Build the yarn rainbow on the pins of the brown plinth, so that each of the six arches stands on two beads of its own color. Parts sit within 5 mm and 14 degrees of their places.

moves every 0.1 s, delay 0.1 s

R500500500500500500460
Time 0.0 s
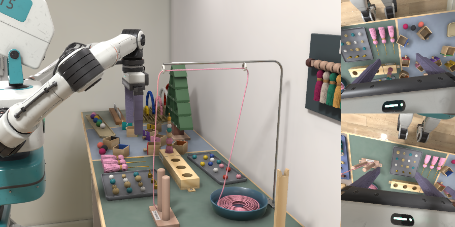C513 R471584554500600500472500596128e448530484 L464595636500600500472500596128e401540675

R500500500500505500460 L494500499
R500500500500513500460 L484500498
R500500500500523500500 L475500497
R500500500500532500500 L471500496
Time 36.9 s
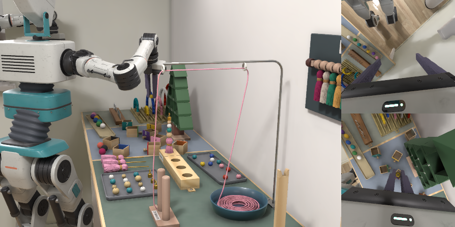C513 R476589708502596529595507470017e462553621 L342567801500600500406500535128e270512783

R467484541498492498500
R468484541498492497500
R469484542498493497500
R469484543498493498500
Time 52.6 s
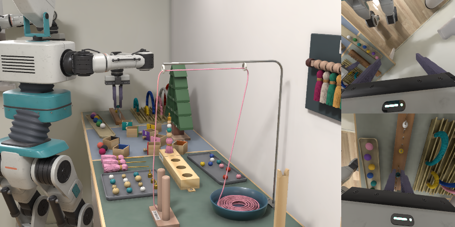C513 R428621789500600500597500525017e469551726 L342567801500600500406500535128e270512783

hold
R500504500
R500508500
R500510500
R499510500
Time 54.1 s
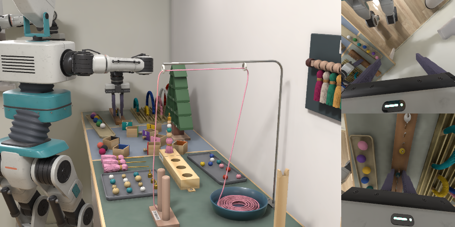C513 R428632789500600499597500525027e468556726 L342567801500600500406500535128e270512783

R500472500e502485499
R500464499e503479498
R501460498500500500500
R502454494501501500500
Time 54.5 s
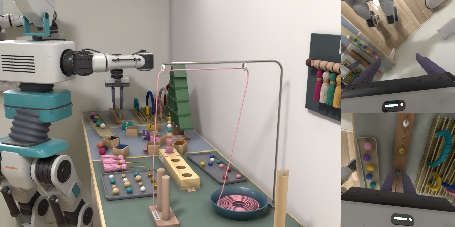C513 R428620789500600500597500525027e469548726 L342567801500600500406500535128e270512783

R504449487501502499500
R507450479502503499500
R509453473502503499500
R513460465503504499500
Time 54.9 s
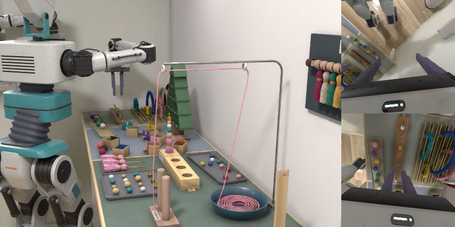C513 R430601783501600503598499522027e472541721 L342567801500600500406500535128e270512783

R515467459503505499500
R518475455503506500500
R520482453503506500500
R522488451503506501500
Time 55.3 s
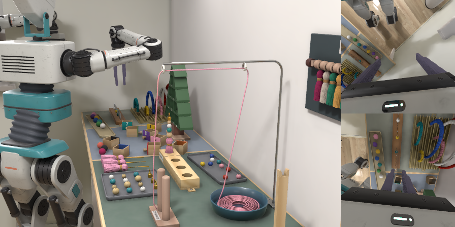C513 R436585766503600509599496515027e480536704 L342567801500600500406500535128e270512783

R523492450502507501500
R525497450502507502500
R526500450502506502500
R527503450502506503500
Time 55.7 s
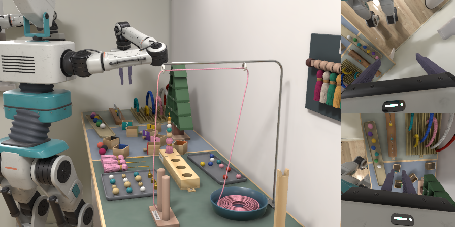C513 R448582742502599514600498504027e485542670 L342567801500600500406500535128e270512783

R528505452501506503500
R529507453501506503500
R530508453501506504500
R531508454501506504500e468521443
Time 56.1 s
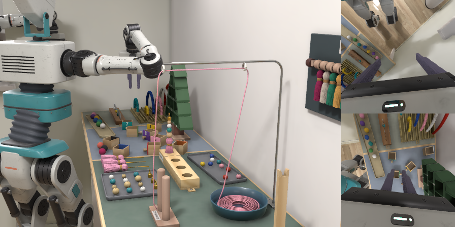C513 R460584721499598518600503494027e476550640 L342567801500600500406500535128e270512783

R531509455501506504500e465514451
R532511456501506504500e462503455
R533511456500506504500e461489459
R534511457500506503500e464482467
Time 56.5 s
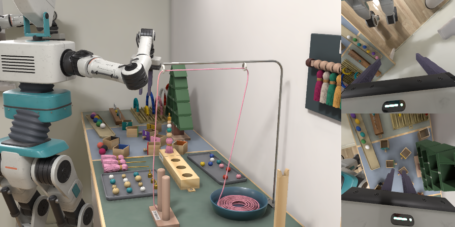C513 R474588701493598521598510486027e460552619 L342567801500600500406500535128e270512783

R535511458500506503500e471490476
R535511459501507503500
R535512459501507503500
R535513458500507502500
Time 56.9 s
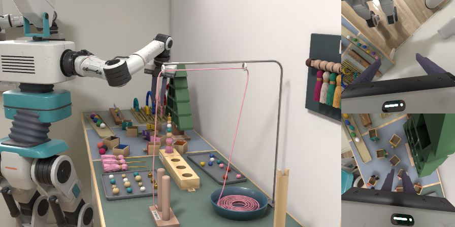C513 R487592685490597523596515477027e451550612 L342567801500600500406500535128e270512783

R535514459500507501500e493504496
R535515459501508500500e496506498
R536515459501509500500e498504499
R535516459501509499500e500502500
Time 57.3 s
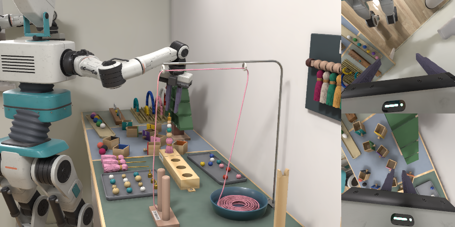C513 R502598666490596526593519467027e447551610 L342567801500600500406500535128e270512783

R534517459501510497500e500503500
R533519458501511496500e499506500
R532521458501511494500e500507500
R531523458501511493500e499510500
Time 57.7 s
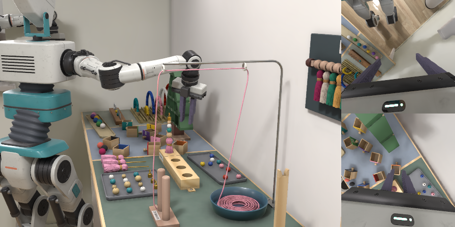C513 R517606647496596529587518454027e447553610 L342567801500600500406500535128e270512783

R529524458501512492500e496512499
R527526458500512491500e495513499
R525526460500512491500e496514500
R522526463500511491500e499516501
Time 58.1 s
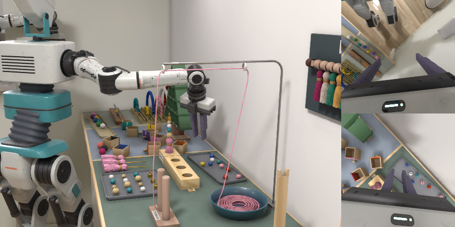C513 R529616628512595530579510440027e446557610 L342567801500600500406500535128e270512783

R519524468500509492500
R514517479500506494500
R508510489499503496500
R505505495499502498500
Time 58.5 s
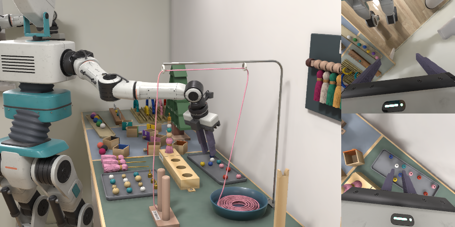C513 R536626614525592529571502430027e446563611 L342567801500600500406500535128e270512783

R503502497
R501501499
hold
R500500500
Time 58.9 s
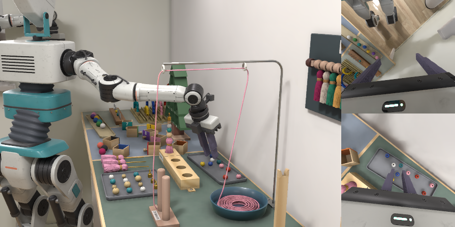C513 R538628612527592528570500429027e446564611 L342567801500600500406500535128e270512783

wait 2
R500511500
R500520500
R501519500
R500513500
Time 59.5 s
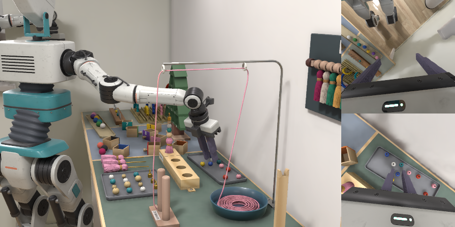C513 R538633612527592528570500429027e447566612 L342567801500600500406500535128e270512783

R500507500
hold
hold
R500500500500500500485
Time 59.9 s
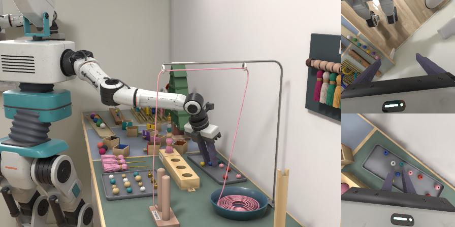C513 R538636612527592527570500429027e447567612 L342567801500600500406500535128e270512783

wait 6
R500500500500500500494
hold
hold
R499485501
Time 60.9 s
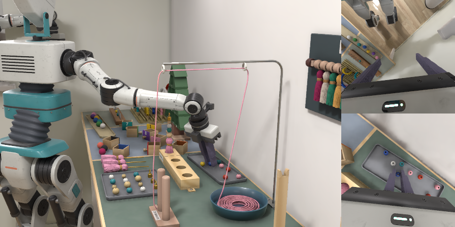C513 R538636612527592527570500429017e447567612 L342567801500600500406500535128e270512783

R498471504501499501500
R492463515502495503500
R486463529504491506500e501486498
R478468538505489508500e502492499
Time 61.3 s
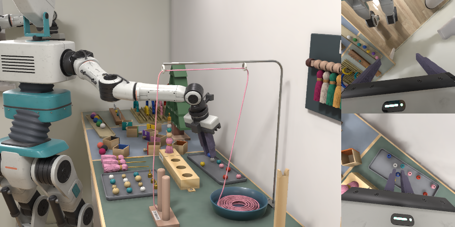C513 R536625615525592530572503431017e446562611 L342567801500600500406500535128e270512783

R473475544506487508500e499493498
R469481545506486508500e496497498
R466485546506486508500
R466488546505487507500
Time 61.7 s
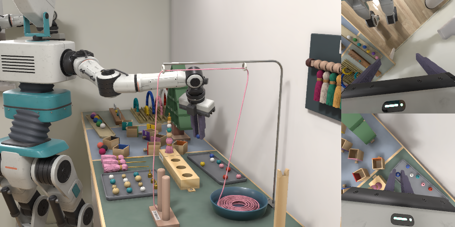C513 R524612635506591540584517448017e445559609 L342567801500600500406500535128e270512783

R465489545504488506500
R464490545504488505500
R464491545504488504500e497505499
R464492544503489504500e498507500
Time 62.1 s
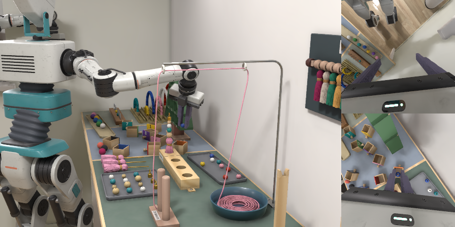C513 R510608653493589544590525463017e442559608 L342567801500600500406500535128e270512783

R465492544503489503500
R464492544502490503500
R464492544502490502500
R464492543503490501500e504505503
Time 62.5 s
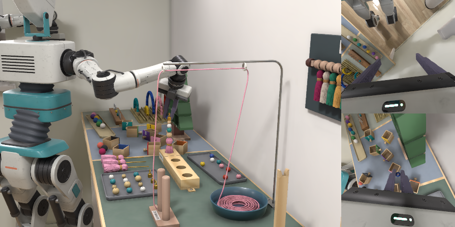C513 R495605672482588544593530479017e442560608 L342567801500600500406500535128e270512783

R465492543503491501500e508505505
R465491543502491501500e512500506
R465491544502491500500e515499508
R466490543502492499500e518499511
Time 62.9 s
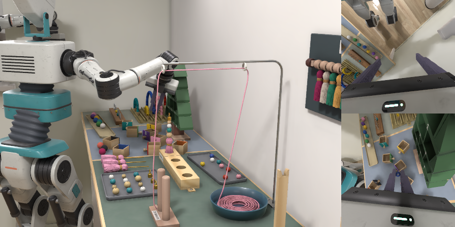C513 R479601691475587543595531493017e445561610 L342567801500600500406500535128e270512783

R467490543502492499500e522498514
R467490544502492499500e526495517
R467489544502493498500e529494521
R468489543502493498500
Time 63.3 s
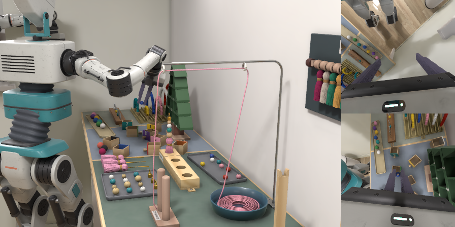C513 R462596712471587541596529507017e458558618 L342567801500600500406500535128e270512783

R469488544502493497500
R470488544502494497500
R471487545502494497500
R472487546502494496500
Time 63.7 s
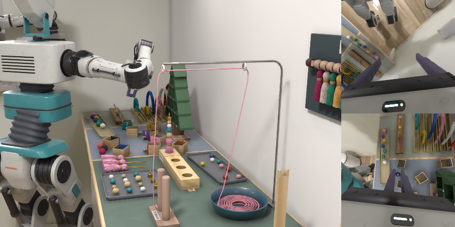C513 R450592729471587539596524516017e470554630 L342567801500600500406500535128e270512783

R473487546502495495500
R474488546502495495500
R475488547502496495500
R477489549502496495500e510480564
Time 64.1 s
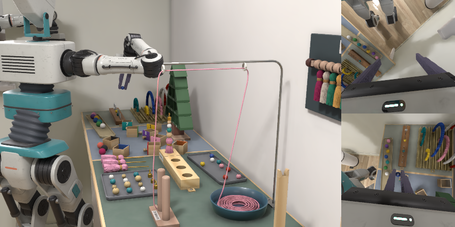C513 R438586749474589539595517525017e483547656 L342567801500600500406500535128e270512783

R478490550502497495500
R480492550502498495500
R482496551501498495500
R485502552501499495500
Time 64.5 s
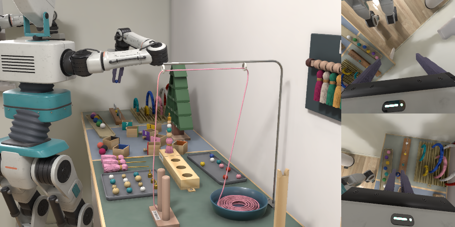C513 R427582774480590539595509530017e484537692 L342567801500600500406500535128e270512783

R488508552501500495500
R490515551501501496500e482497546
R492523549501501497500e481500541
R495530545501502497500
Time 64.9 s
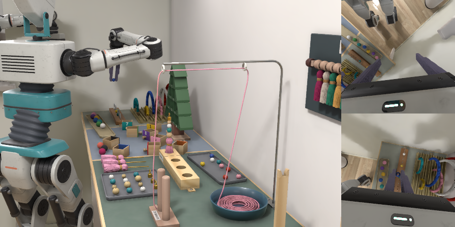C513 R422585793485591538595503530017e478535709 L342567801500600500406500535128e270512783

R497536541500502498500
R498541538500502499500
R499544534500502499500
R500545529500502499500
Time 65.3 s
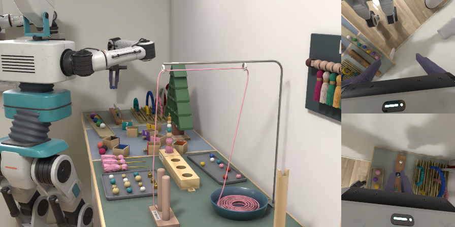C513 R420600812488592538596501528017e469540724 L342567801500600500406500535128e270512783

R500542524500502500500
R501533517
R502521511501501500500
R502510505
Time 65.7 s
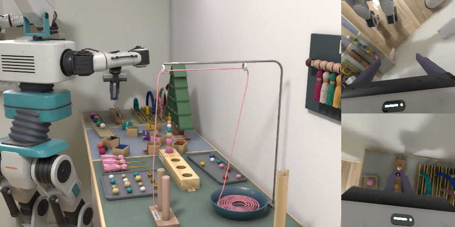C513 R419618823490592537597501525017e462549733 L342567801500600500406500535128e270512783

hold
hold
hold
R500504500
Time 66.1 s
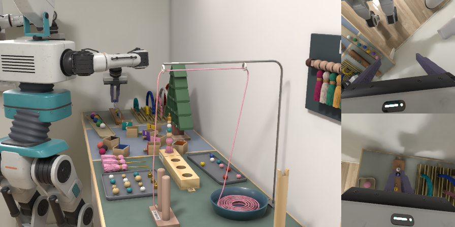C513 R419620824490592538597500525017e462550733 L342567801500600500406500535128e270512783

R500508501
R500510501
R500511500
R500514499
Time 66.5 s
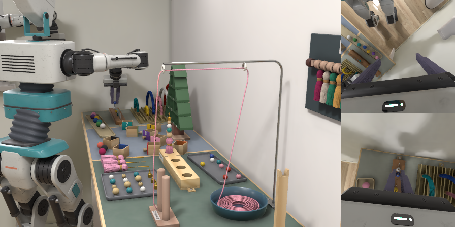C513 R419623824490592538597500525017e462551733 L342567801500600500406500535128e270512783

R500517500
R500516500
R500512500500500500510
R500506500
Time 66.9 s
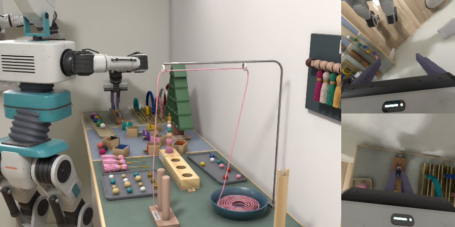C513 R419630824490592538597500525017e461554734 L342567801500600500406500535128e270512783

R500502500
hold
hold
hold
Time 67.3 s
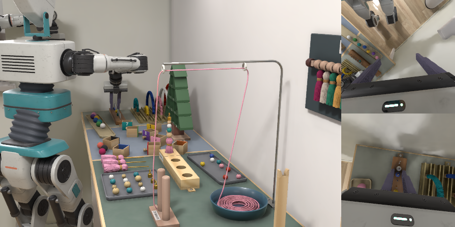C513 R419631824490592538597500525027e461555734 L342567801500600500406500535128e270512783

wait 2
R500487500
R501473500e502484500
R501462498
R502458492499499499500
